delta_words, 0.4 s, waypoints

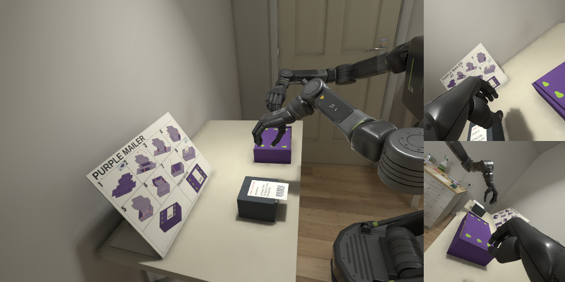R 252 436 1079, -28 84 -45, -39 -53 -75, 3, tips 15 38 124, 21 56 125, 4 55 126, -12 56 122, -28 58 110. L 133 399 727, -23 97 7, 92 25 -30, 29, tips 15 -25 124, 21 -69 125, 4 -69 125, -13 -70 122, -28 -72 109. Base. Camera 1382, -7 45 89, 99 14 0

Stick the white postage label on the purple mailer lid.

R right 1 near 1 close 1t500500499i500500500m500500500r500500500l500500500 L right 40 down 29 near 154 tipaway 4 cw 2 tipleft 12 open 1t500501500i500500500m500500500r500500500l500500500 B500500500
